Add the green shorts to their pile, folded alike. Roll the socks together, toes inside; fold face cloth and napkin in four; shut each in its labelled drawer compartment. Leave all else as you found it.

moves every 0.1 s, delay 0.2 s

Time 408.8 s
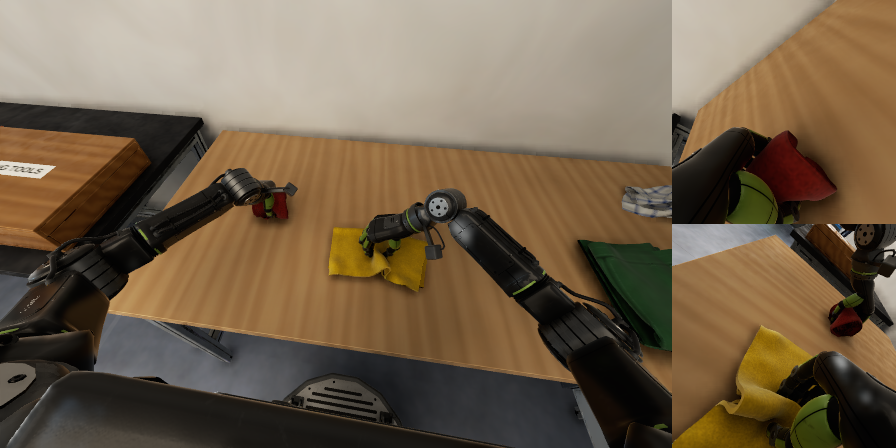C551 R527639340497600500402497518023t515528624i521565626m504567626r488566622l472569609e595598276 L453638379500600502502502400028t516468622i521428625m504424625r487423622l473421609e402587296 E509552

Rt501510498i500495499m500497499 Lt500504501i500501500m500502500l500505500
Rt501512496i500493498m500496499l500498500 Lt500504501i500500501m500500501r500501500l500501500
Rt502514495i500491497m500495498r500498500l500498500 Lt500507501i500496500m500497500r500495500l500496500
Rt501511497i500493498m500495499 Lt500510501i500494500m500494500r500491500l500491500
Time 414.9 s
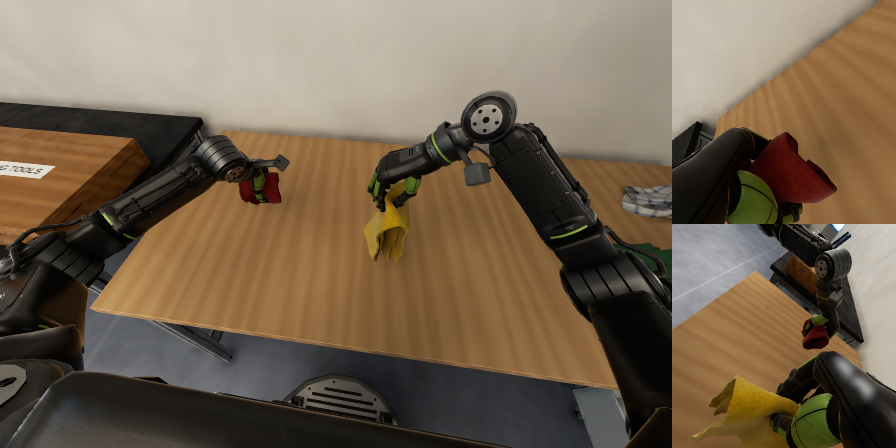C551 R528592339498600500402498518005t516539623i522559626m504560625r487555622l472556609e597580289 L453616374500600502502502400026t515472624i521431625m504431625r487436622l472434609e396580296 E509552

hold
hold
hold
hold
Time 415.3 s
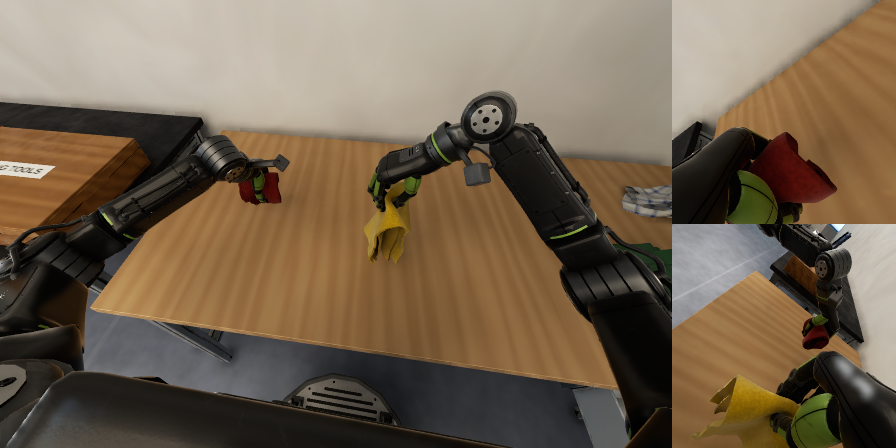C551 R528592339498600500402498518005t516539623i522559626m504560625r487555622l472556609e597580289 L453616374500600502502502400026t515472624i521431625m504431625r487436622l472434609e397580296 E509552

hold
hold
hold
hold
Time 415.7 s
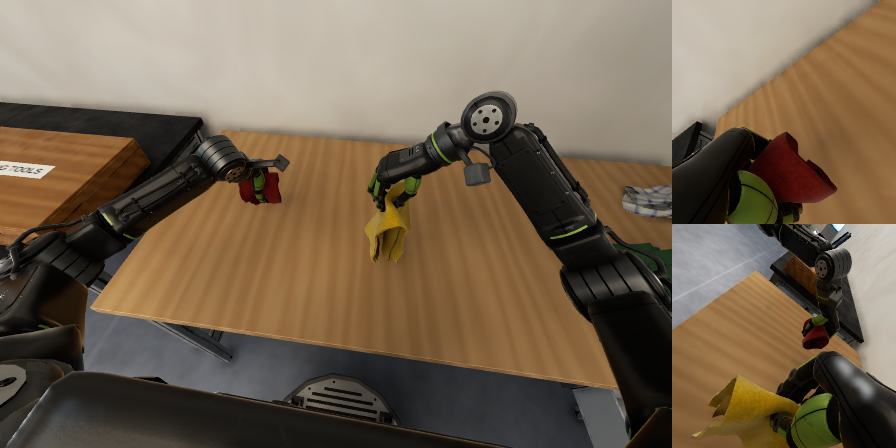C551 R528592339498600500402498518005t516539623i522559626m504560625r487555622l472556609e597580289 L453616374500600502502502400026t515472624i521431625m504431625r487436622l472434609e397580296 E509552

hold
hold
hold
hold
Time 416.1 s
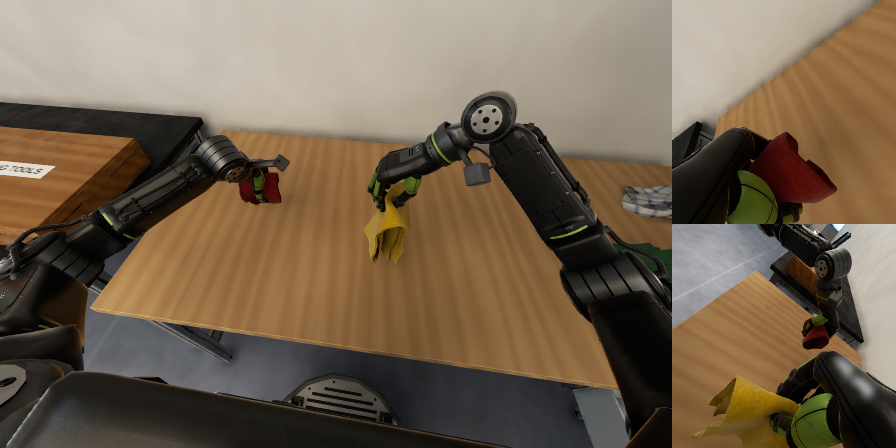C551 R528592339498600500402498518005t516539623i522559626m504560625r487555622l472556609e597580289 L453616374500600502502502400026t515472624i521431625m504431625r487436622l472434609e397580296 E509552

R502497499501502501500 L502497498
R504496499501505501500 L503496497501501501500
R507495499501509501500 L504494496
R508494499501511502500 L504493495501502500500
R508493499502512502500 L505493495501502500500
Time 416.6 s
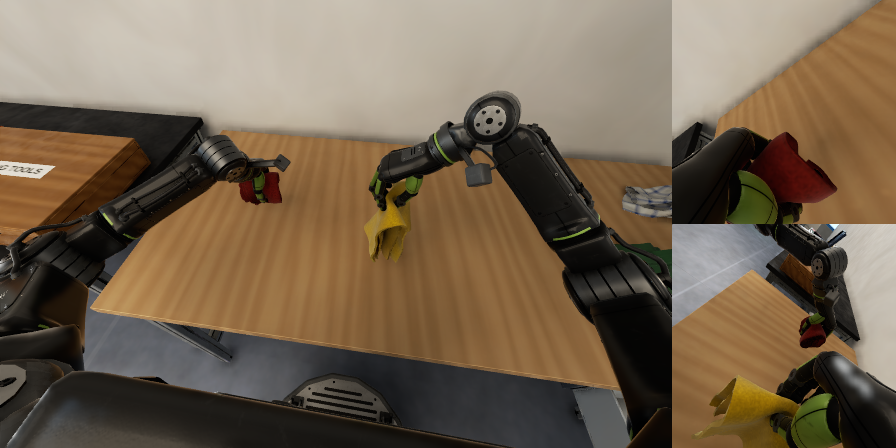C551 R528592339497600501402497520005t516539623i522559626m504560625r487555623l472556609e598580288 L453616374500600502502502400026t515472624i521431625m504431625r487436622l472434609e397580296 E509552

R508494500502513502500 L505493494501502500500
R508494501501512502500 L506493494501503500500
R508494501501512502500 L505494494501503500500
R508494500502512502500 L505494493501502500500
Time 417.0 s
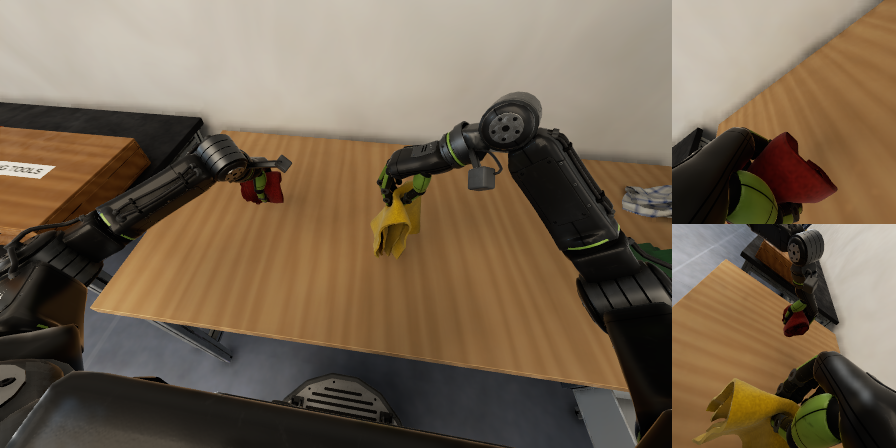C551 R531589340495600504408494539005t514539623i522559626m504560625r487556623l472556609e602580285 L455613372500600504499504400026t515472624i521431625m504431625r487436622l472434609e396579296 E509552

R509495500502512502500 L505494493501502500500
R509495500501512502500 L506494493501502499500
R509495501501513502500 L506494492501502499500
R508495501502513502500 L505494492501502500500
